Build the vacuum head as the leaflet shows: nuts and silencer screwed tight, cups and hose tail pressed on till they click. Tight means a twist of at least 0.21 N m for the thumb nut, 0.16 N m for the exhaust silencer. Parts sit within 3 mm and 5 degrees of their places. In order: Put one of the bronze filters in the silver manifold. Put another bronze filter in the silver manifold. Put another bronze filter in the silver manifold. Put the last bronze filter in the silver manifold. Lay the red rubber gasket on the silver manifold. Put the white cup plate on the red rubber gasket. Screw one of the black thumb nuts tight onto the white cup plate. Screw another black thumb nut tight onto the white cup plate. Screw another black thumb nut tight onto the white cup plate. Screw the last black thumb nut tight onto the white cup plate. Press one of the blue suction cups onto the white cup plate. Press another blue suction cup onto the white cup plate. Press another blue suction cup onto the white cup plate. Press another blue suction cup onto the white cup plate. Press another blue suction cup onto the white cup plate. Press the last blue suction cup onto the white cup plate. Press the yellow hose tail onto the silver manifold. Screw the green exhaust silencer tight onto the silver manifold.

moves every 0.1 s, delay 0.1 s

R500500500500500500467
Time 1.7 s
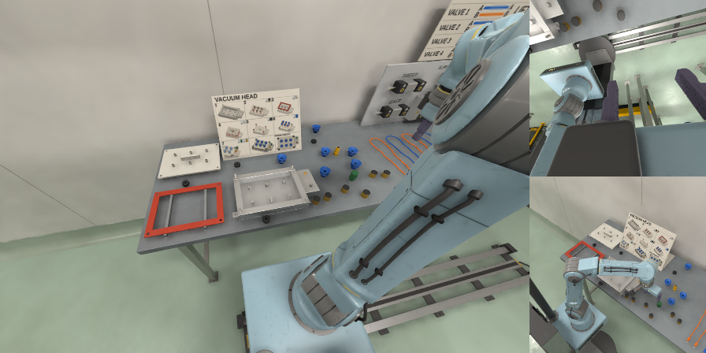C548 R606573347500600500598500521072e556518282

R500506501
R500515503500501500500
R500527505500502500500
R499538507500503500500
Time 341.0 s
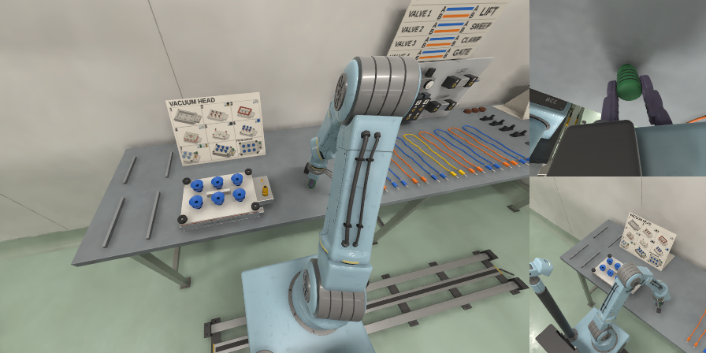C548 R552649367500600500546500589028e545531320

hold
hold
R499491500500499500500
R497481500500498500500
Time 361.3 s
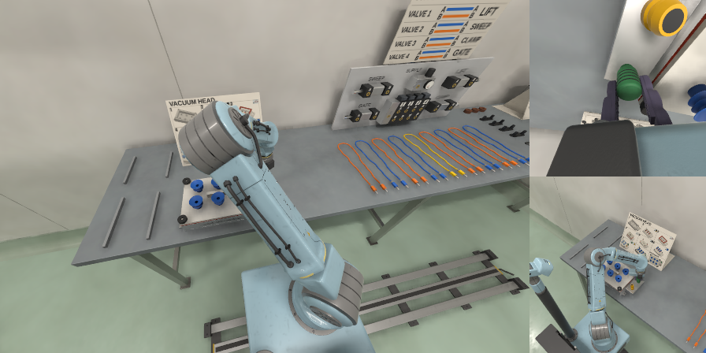C548 R502641374500600500419500441028e480546308

R500501498500509500500
R500501499500502500500
hold
hold
R500501499500500500515
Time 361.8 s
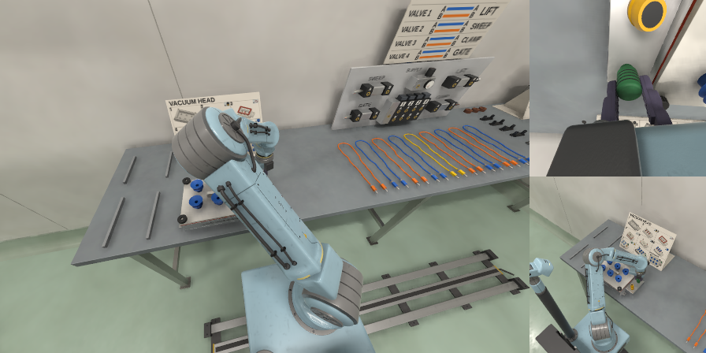C548 R502641374500600500414500449028e479547307

R499501499500500500511
hold
hold
R500501500500495501500
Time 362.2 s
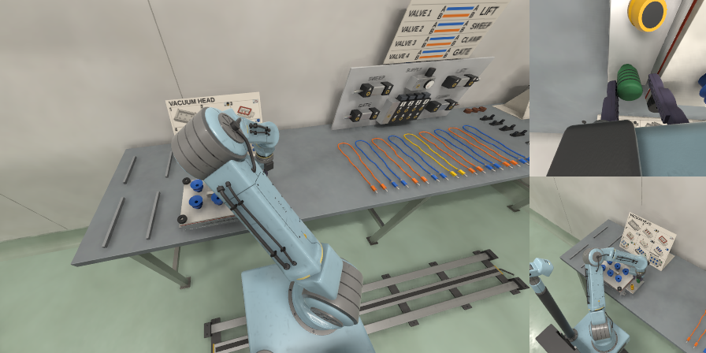C548 R502641374500600500414500449039e479547307

R501501502500487501500
R500500504500475500500
R497500505500460500500
R494500505500451500500
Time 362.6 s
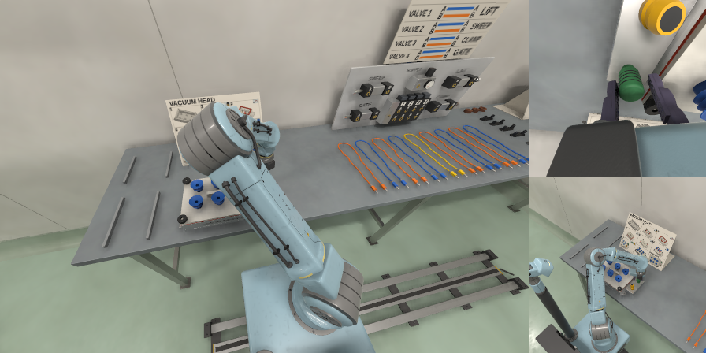C548 R502641375500600500432500427039e485544310

R493499504500448500500
R492499502500448500500
R492500500500447500500
R492500498500447500500
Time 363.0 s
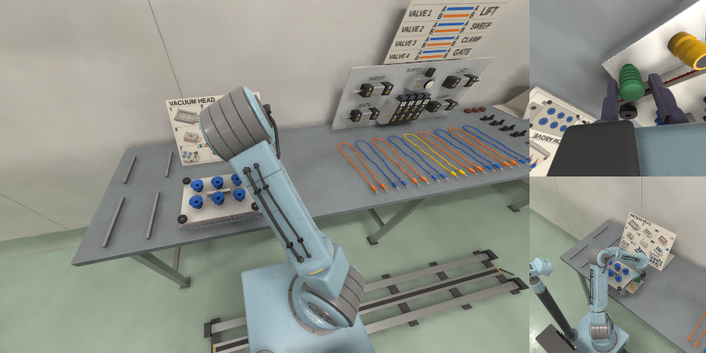C548 R499641376500600500505500400039e494539312

R492499497500448500500
R494500496500448500500
R495500494500448500500
R496500493501448500500
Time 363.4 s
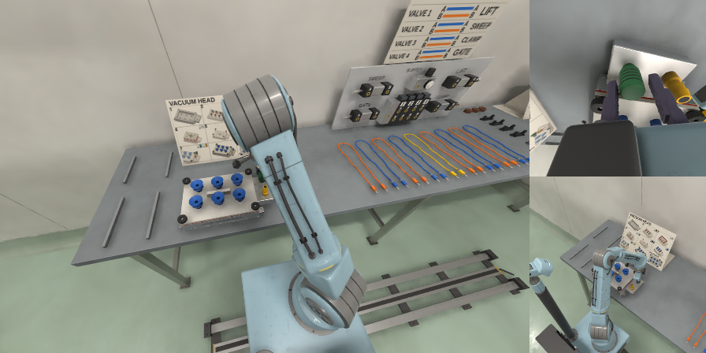C548 R496641375500600500576500435039e502536314

R497500492501448500500
R499500492500448500500
R500500492500447500500
R502500492500447500500
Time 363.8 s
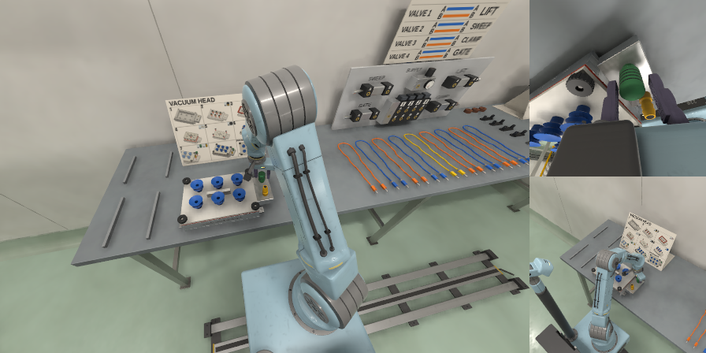C548 R495641371500600500600500509039e510533314

R504500493500448500500
R505500494500448500500
R506499495500448500500
R507499496500449500500
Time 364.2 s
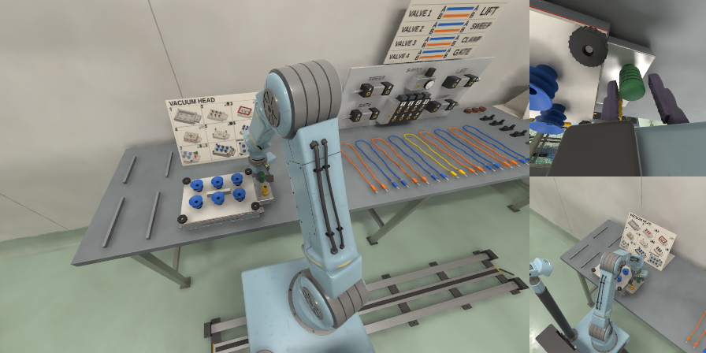C548 R496641369500600500569500572039e516532315

R507500497501448500500e514497502
R508500499501448500500
R508500500500448500500
R508500503500448500500
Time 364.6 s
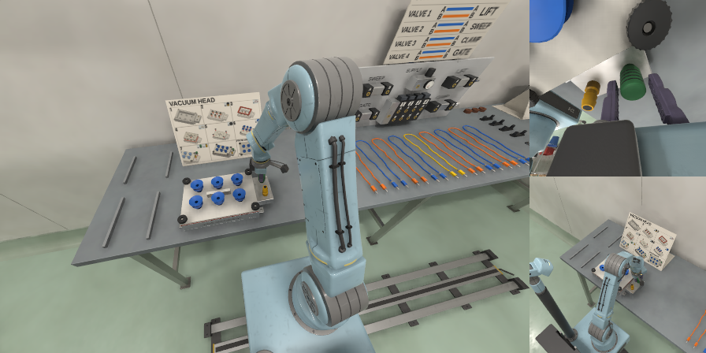C548 R500641368500600501487500599039e525531317

R507500504500447500500
R506500504500453500500
R504500504500464500500
R501500504500475500500
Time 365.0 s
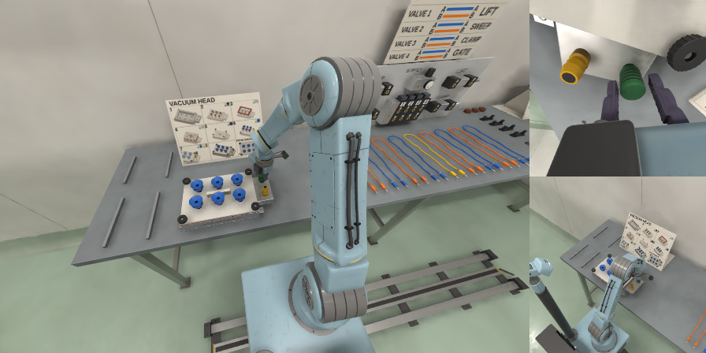C548 R503641369500600500423500564039e532531320

R499500503500487500500
R498500502500494500482
R499500501
hold
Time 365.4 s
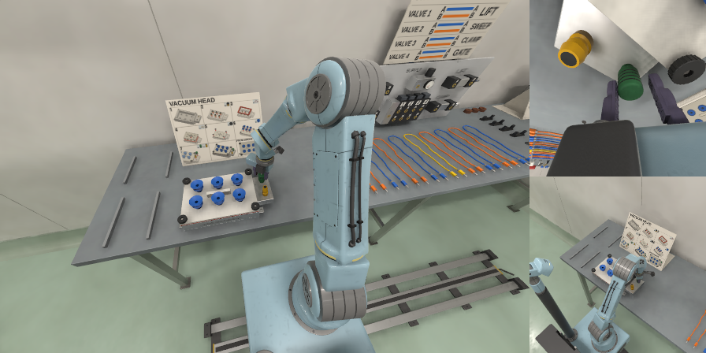C548 R502641370500600500413500549036e533532322

R500500500500500500500
hold
hold
R500500499500506500500
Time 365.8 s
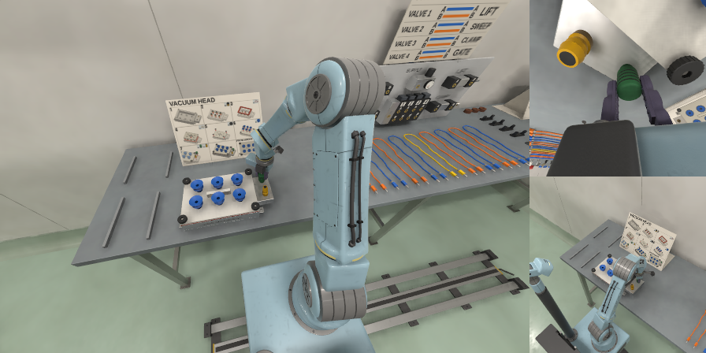C548 R502641370500600500413500548028e533532322

R499500498500517500490
R498501497499531500500
R496501497500544501500
R495501497500552500500
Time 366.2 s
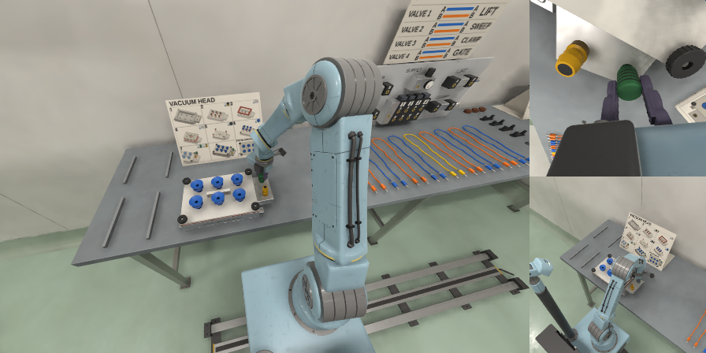C548 R501641369500600500434500576028e529531320

R494501498500554500500
R494501499500554501500
R494501500500553501500e481500494
R494501501500555500500e479501494
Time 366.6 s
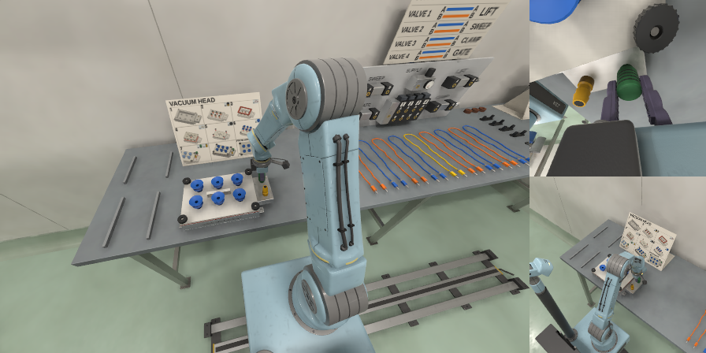C548 R499641368500600500510500599028e521531317

R495501503500554500500e482503495
R496501504500553500500e483503496
R497501504500553500500e482503497
R498501505500554500500e482504497
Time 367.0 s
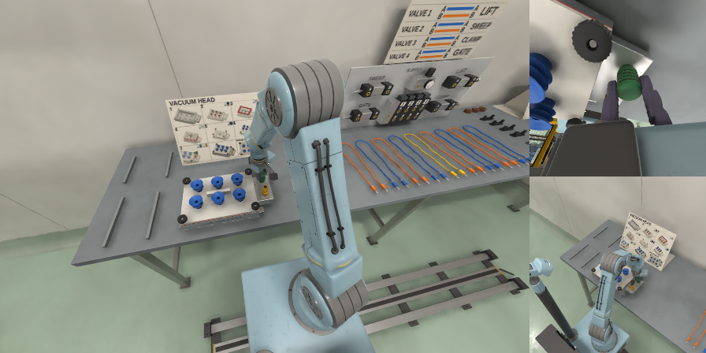C548 R497641370500600500574500568028e515532315

R499501505500554500500e482505498
R500501506500554500500e482505498
R501501506500554500500e482506498
R502501505500554500500e482507497
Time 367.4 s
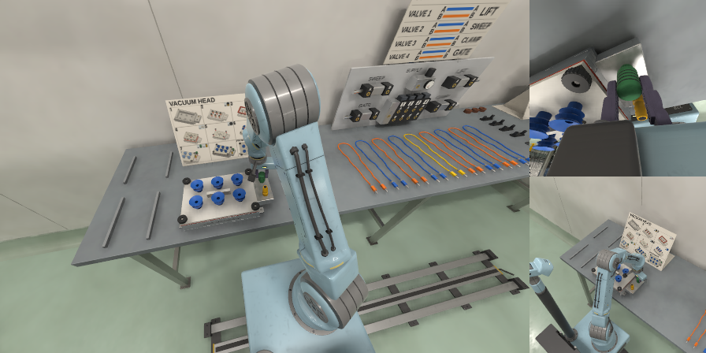C548 R496641373500600500598500482028e505535314

R504501505500554500500e481507497
R505501504500555500500
R505501503500555500500
R506501502500553500500
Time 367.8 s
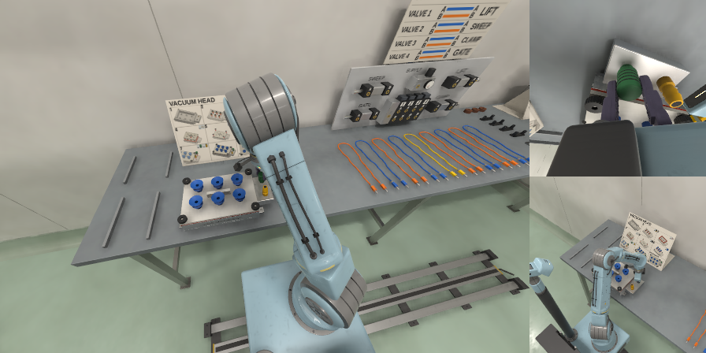C548 R497641375500600500561500421028e499537313

R506501500500554500500
R506501499500549500500
R504501499500539500500
R503501498500530500500
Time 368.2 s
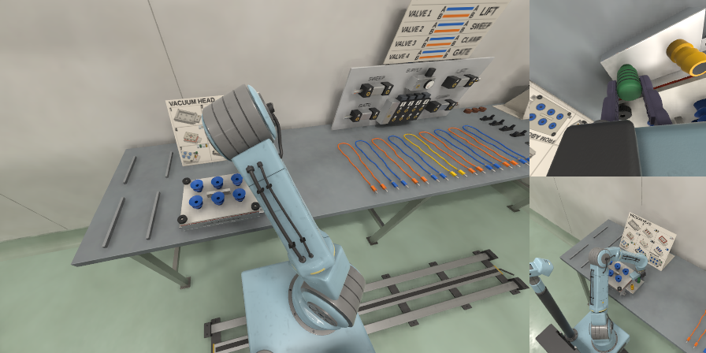C548 R500641375500600500481500402028e490541311

R502501498500523500500
R502501498500515500500
R501501498500508500500
hold
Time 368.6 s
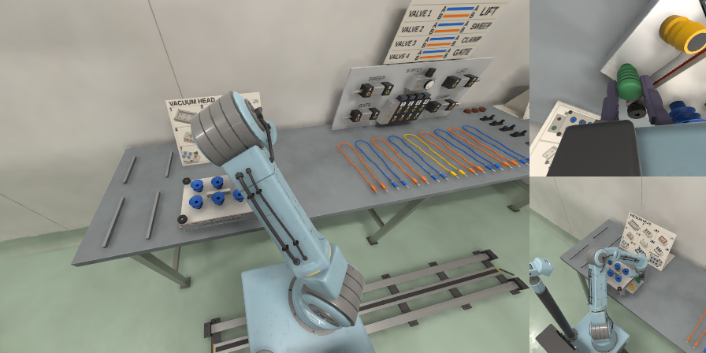C548 R501641375500600500455500411028e487542310

R500501499
hold
R500501499500502500515
R500501499500502500508
hold
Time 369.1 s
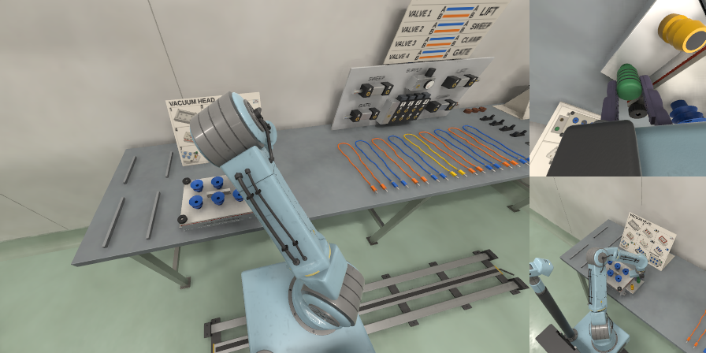C548 R501641375500600500454500411035e487542310

R500501499499501500500
hold
R501500500
R501496501
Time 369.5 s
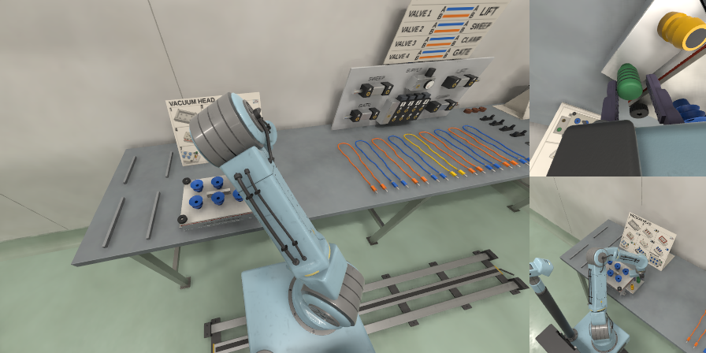C548 R501641375500600500452500412036e487543310

R501488501
R501478499
R501469497
R501463493500500500536
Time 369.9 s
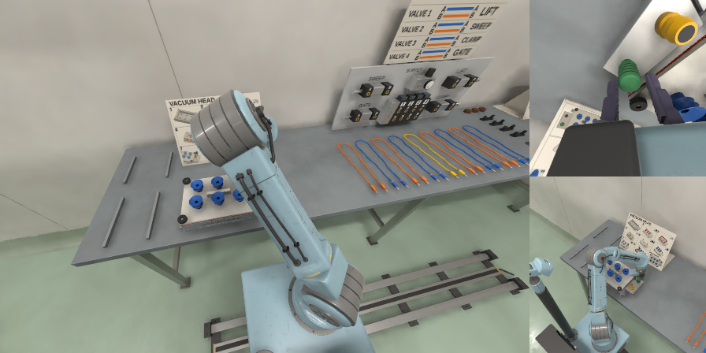C548 R501634375500600500452500412036e490539306

R503462487
R504466481
R504475480
R503485484
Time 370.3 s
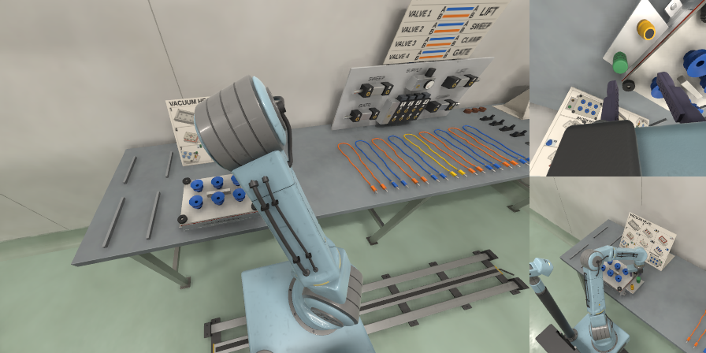C548 R502618369500600500452500412063e497530295

R502491489e505494487
R502495494
R500498498
hold
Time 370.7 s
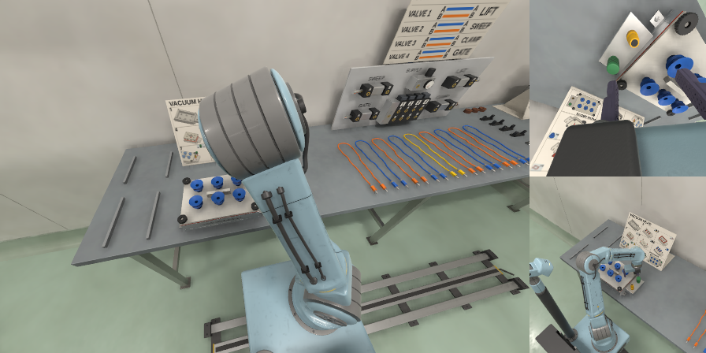C548 R503615365500600500452500412072e499528291

R500500500
hold
hold
hold
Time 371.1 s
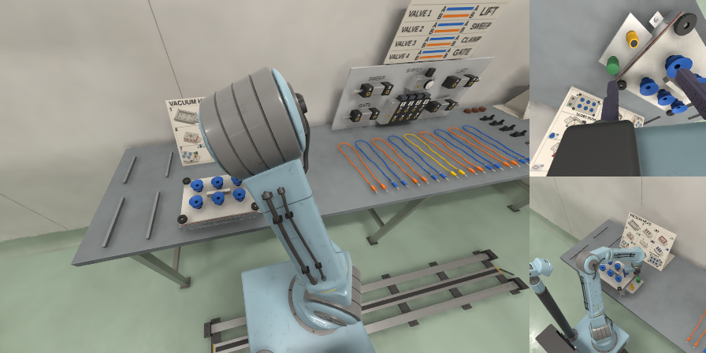C548 R503615365500600500452500412072e499528291

hold
hold
hold
hold
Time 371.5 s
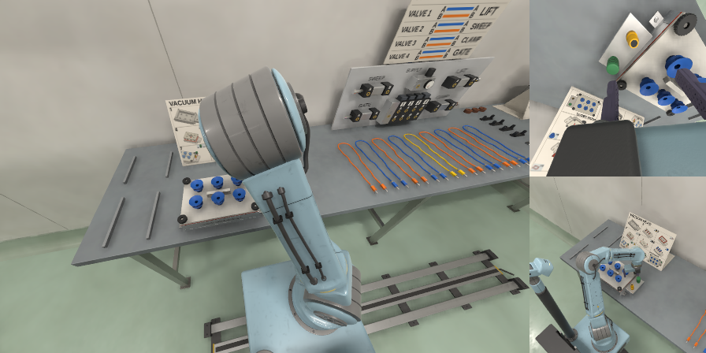C548 R503615365500600500452500412072e499528291

done
